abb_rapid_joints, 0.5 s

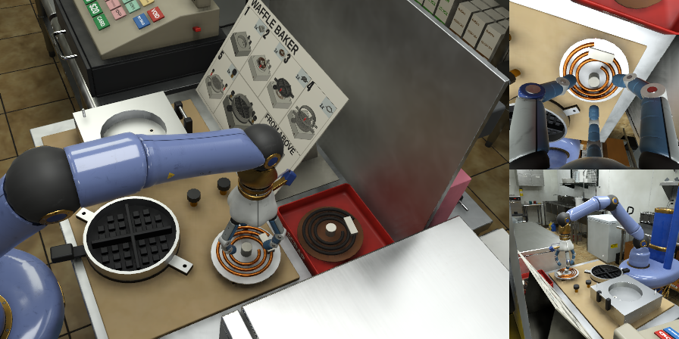R joints 32 37 35 78 -21 71 110, 580 -88 87, 0 0 -100, -27 -96 0, 62, tips 0 -39 146, 34 20 146, -34 19 146. Torso joints 480. Base. Camera 256 -578 938, 37 56 -74, 88 -46 8
MoveAbsJ [31.6,37.1,34.8,78.3,-21.2,71.3,110.3], vmax, fine, tool0;
g_MoveTo 61.7;
Set_thumb [0.0,-38.5,146.2];
Set_index [33.7,19.5,146.5];
Set_middle [-34.0,19.3,146.5];
Set_torso [480.0];
Set_base [0.0,0.0,0.0];

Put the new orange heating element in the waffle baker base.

MoveAbsJ [31.2,38.6,33.5,81.4,-21.9,66.7,110.9], vmax, fine, tool0;
g_MoveTo 27.7;
Set_thumb [0.0,-27.0,146.2];
Set_index [24.3,14.2,146.4];
Set_middle [-23.6,14.1,146.4];
Set_base [0.0,-0.2,0.0];
